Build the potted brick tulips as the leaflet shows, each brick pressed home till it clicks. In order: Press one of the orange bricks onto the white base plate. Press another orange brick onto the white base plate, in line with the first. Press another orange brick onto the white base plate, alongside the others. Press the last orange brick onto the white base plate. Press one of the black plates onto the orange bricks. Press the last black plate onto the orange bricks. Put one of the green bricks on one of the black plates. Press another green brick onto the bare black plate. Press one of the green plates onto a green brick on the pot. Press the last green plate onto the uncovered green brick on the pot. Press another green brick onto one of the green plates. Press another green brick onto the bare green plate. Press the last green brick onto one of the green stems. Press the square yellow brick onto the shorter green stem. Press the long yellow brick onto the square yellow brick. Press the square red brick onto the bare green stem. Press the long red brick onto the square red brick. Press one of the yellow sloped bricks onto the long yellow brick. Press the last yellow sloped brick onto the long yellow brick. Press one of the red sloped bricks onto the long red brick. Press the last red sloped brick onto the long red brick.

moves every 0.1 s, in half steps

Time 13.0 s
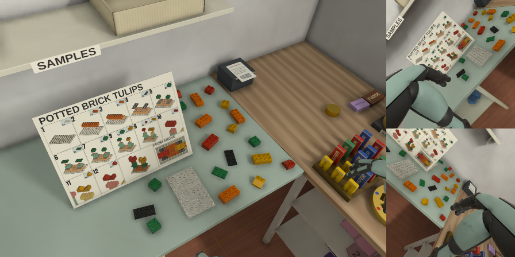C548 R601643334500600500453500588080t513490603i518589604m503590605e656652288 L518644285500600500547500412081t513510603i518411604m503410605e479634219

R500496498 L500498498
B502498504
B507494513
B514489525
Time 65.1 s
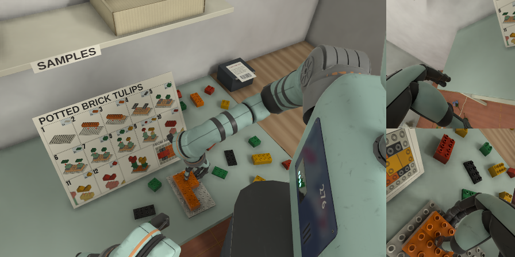C548 R508712383468593483582536545024t512520604i520556605m505557605e565648412 L467644288500600500599500485081t513510603i518411604m503410605e495634218

Rt500499500m500503500
Rt501499500i500503500m500502500
Ri500501500
hold
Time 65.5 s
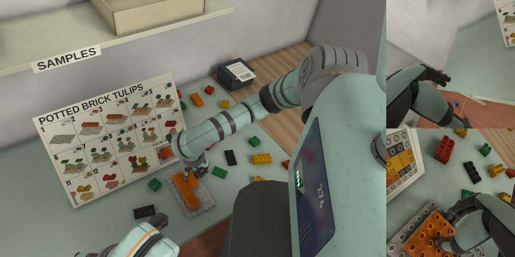C548 R507711383468593483582536545028t512519604i520560605m506560605e565648412 L466644288500600500599500485081t513510603i518411604m503410605e495634218

hold
R502478499e501498502
R502462499501500497500i500497500m500498500
R498472496506500488500i500495500m500496500
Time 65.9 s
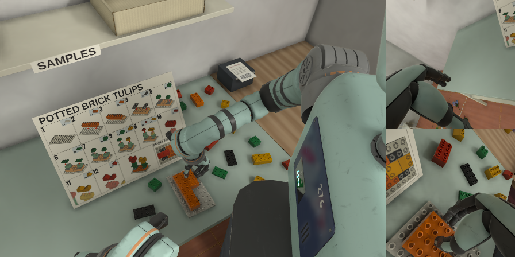C548 R508707383469594484582535545028t513519604i520559605m506559605e564647413 L466644288500600500599500485081t513510603i518411604m503410605e495634218

R496490495511500477500m500496500
R496496495514500473500t500502500i499500500m499500500
R496496495516498473500t500509499i499498499m500498499
R496496495515498471500t500504500i500499500m500498500e414466501
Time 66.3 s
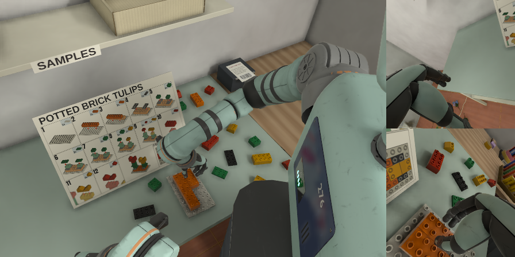C548 R507707383488599493587514548023t513521604i520556605m505557605e550644413 L466644288500600500599500485081t513510603i518411604m503410605e495634218

R496496497514500473500t500501500i500499500m501500500
R497496499508500485500t500505499i500496500m500497500e450478497
Rt500500501i500499500m500499500
Rt500503500i500499500m500498500
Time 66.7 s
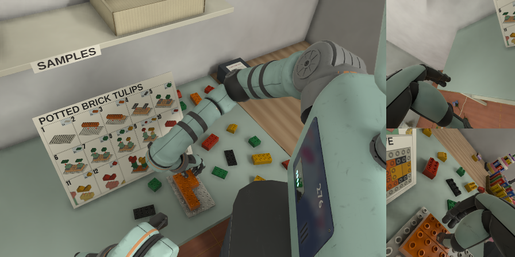C548 R506706383500600500587500549015t513526604i520553605m505554605e538639413 L466644288500600500599500485081t513510603i518411604m503410605e495634218

R503498501500500500500t501508498i500496499m500496499
Rt500503500i500496500m500496500
Rt500503501m500496501
Rt499500500i500501500m500500501
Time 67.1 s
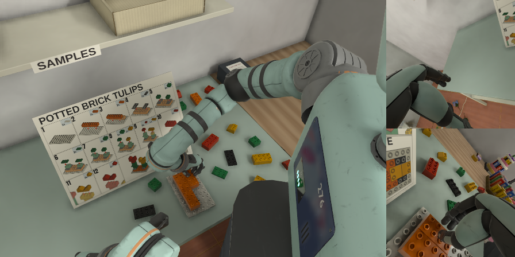C548 R507707383500600500587500549008t513530604i520550605m505551604e538639413 L466644288500600500599500485081t513510603i518411604m503410605e495634218

Rt500509498i499496499m500496499
Rt500502499i500499500m500499499
Rt501507498i500497499m500496498
R502508499t500496502i501501501m500501501
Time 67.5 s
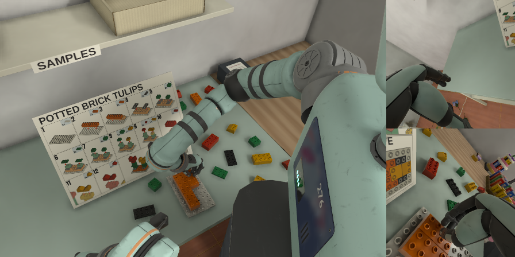C548 R506707383500600500587500549001t513534603i519548604m506548604e538639413 L466644288500600500599500485081t513510603i518411604m503410605e495634218

R502518499e499508489
R502522499e499508489
R502528499t499496501e501512488
R502526499t500495501i500503501
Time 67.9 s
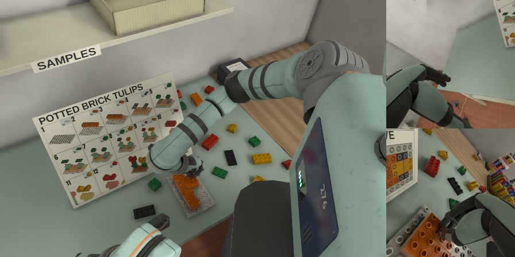C548 R507709383500600501587500549002t513533604i520547604m505548604e538639412 L467644288500600500599500485081t513510603i518411604m503410605e496634218

Rm500502501
Rt499494501m500503502
R502526499i500504502
R502524499t499493501
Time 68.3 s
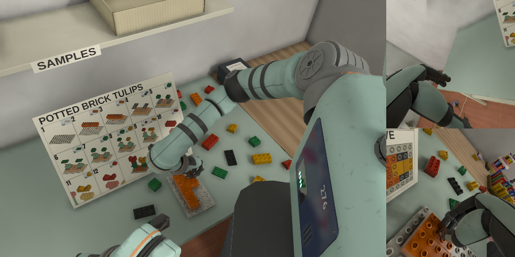C548 R507709383500600501587500549002t513532603i520547604m505548604e537639412 L467644288500600500599500485081t513510603i518411604m503410605e496634218

R502510499t500493502m500504503
R502494499t500489502i501510503m500509503
R502480499t500485501i501515502m500514502
R502472499t500492500m500512501
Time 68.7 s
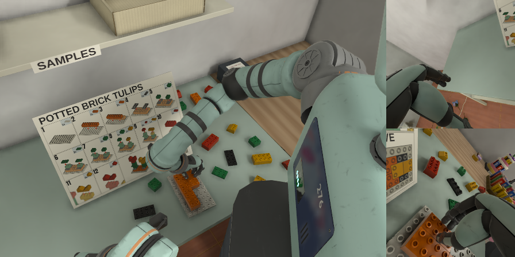C548 R506708383500600500587499549015t513525605i520553606m505552606e537638414 L466644288500600500599500485081t513510603i518411604m503410605e495634218

R504478498t500498499i500503499m500504499
Rt500503500i500498499m500498499
Rt500503500
Rt500502500
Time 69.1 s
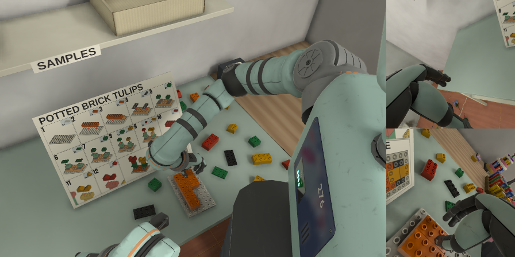C548 R507705383500600500587500549024t513521605i520558606m505558606e536636415 L466644288500600500599500485081t513510603i518411604m503410605e495634218

Ri500499500
L502502499e490486489
R502496499e495504504 L502510499e479472479
Re492506511 L502518499e474474479
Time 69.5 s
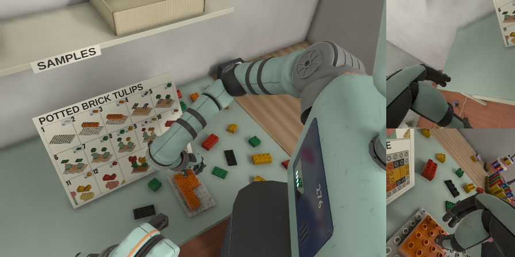C548 R507705383500600500587500549022t513522605i520557606m505557606e536636415 L466645288500600500599500485081t513510603i518411604m503410605e493630216

Re487508515 L502524499e473480482
Re484508519 L502528499e474488483
Re483508519 L502530499e476494487
Re482508518 L502532499e475498490
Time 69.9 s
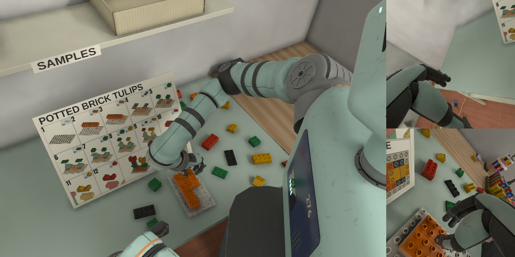C548 R507705383500600500587500549022t513522605i520557606m505557606e533638419 L466653288500600500599500485081t513510603i518411604m503410605e488628212

Re482508518 L502532499e477500493
Re483508515 L502530499e480500494
Re484508512 L502526499e480496496
R502498499e486508509 L502520499e483494497
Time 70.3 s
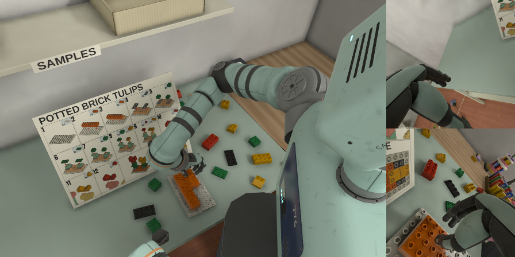C548 R506705383500600500587500549022t513522605i520557606m505557606e529640423 L466660288500600500599500485081t513510603i518411604m503410605e483628211

Re492506506 L502512499e488490497
L504504500e490482498
Le495484498
hold
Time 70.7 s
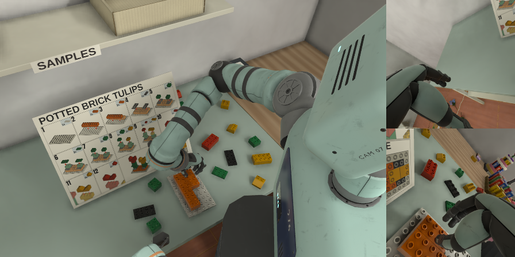C548 R507705383500600500587500549022t513522605i520557606m505557606e528641424 L466662288500600500599500485081t513510603i518411604m503410605e481624210

L502498499
hold
hold
E493499
E471496
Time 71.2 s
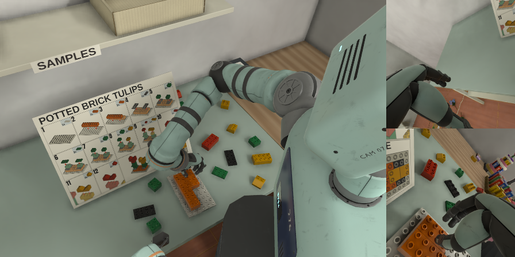C548 R507705383500600500587500549022t513522605i520557606m505557606e528641424 L466662288500600500599500485081t513510603i518411604m503410605e481624210

E439493
E409490
E394489
E399489
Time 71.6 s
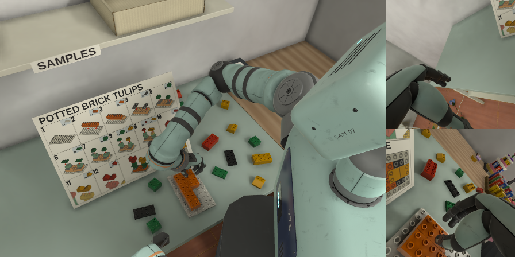C548 R507705383500600500587500549022t513522605i520557606m505557606e528641424 L466662288500600500599500485081t513510603i518411604m503410605e481624210

E422492
hold
hold
hold
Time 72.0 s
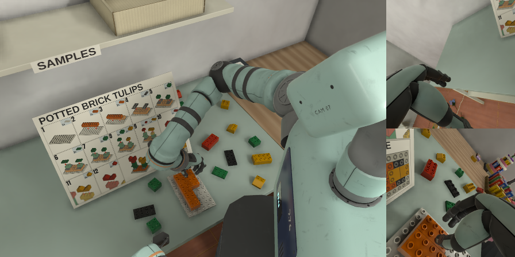C548 R507705383500600500587500549022t513522605i520557606m505557606e528641424 L466662288500600500599500485081t513510603i518411604m503410605e481624210

hold
hold
hold
hold
R509484508499516502500t500496500i500504500m500504500
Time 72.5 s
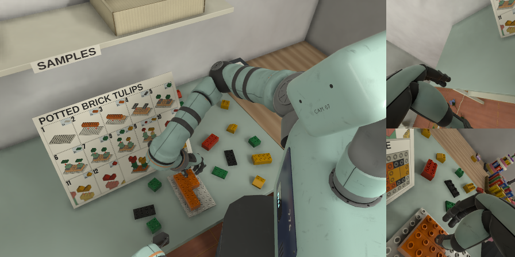C548 R507704383500600500588500547022t513522605i520557606m505557606e528641424 L466662288500600500599500485081t513510603i518411604m503410605e481624210

R518472517498532503500t500492500i500507500m500507500
R523474524498536503500i500507500
R525480528498534503500
R526484531499534502500
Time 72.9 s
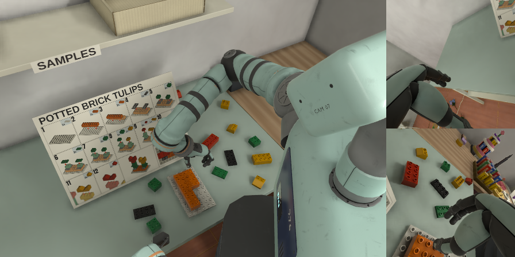C548 R512699389497600499598503522036t512515605i520564606m505564606e536636430 L466662288500600500599500485081t513510603i518411604m503410605e481624210

R525488533501536503500
R524490532500536504500
R523490533500536504500
R522492535501534503500
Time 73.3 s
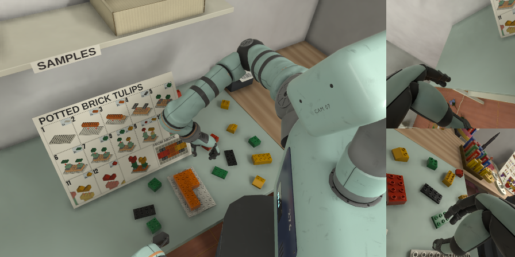C548 R516698397494600500600506494037t512514605i520564606m505564606e548630436 L466662288500600500599500485081t513510603i518411604m503410605e481624210

R522494535501534503500
R522494535501536503500e548476513
R519494536501534503500
R518494538502534505500
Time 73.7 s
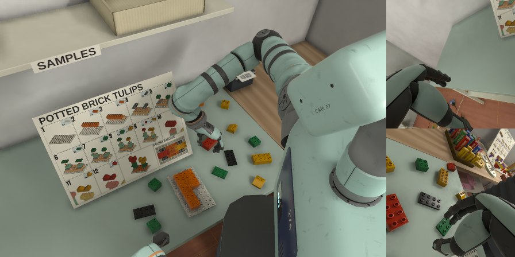C548 R520697405492600503594509467037t512514605i520564606m505564606e558624439 L466662288500600500599500485081t513510603i518411604m503410605e481624210

R518494538503536504500
R516496537503536504500
R514496536503534504500
R513496537503534504500
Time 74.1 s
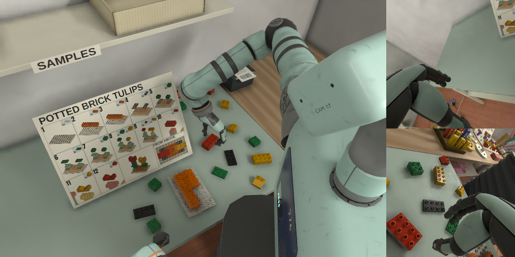C548 R523696414490599507581512443037t512514605i520564606m505564606e566616440 L466662288500600500599500485081t513510603i518411604m503410605e481624210

R511496538503536504500
R510496540503536504500
R511498538503534502500
R509498537503534502500
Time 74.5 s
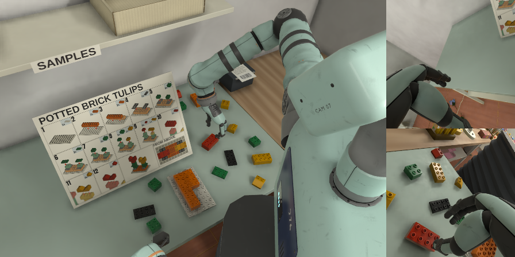C548 R525697423491599512562515423037t512514605i520564606m505564606e570608441 L466662288500600500599500485081t513510603i518411604m503410605e481624210

R506498538503534502500
R503498539503536502500
R503498539503536502500
R503498540503534502500
